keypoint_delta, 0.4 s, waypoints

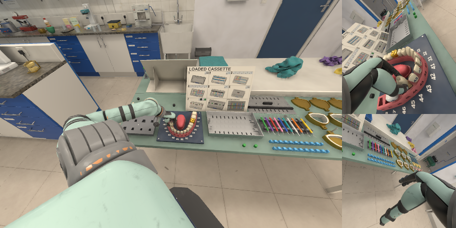R 463 388 -2, 0 100 0, 78 0 62, 81, tips 13 -10 103, 18 89 104, 3 90 105. L -29 580 449, 0 100 0, -92 0 -38, 9, tips 13 -25 104, 13 -55 105, 6 -38 53. Base. Head 52 45. Camera 1429, -4 74 68, 100 5 0

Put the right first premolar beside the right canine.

R500500500500500500500500500 L499517499509500504492500498t501487496i502512496m500500500 B500500500 E500500
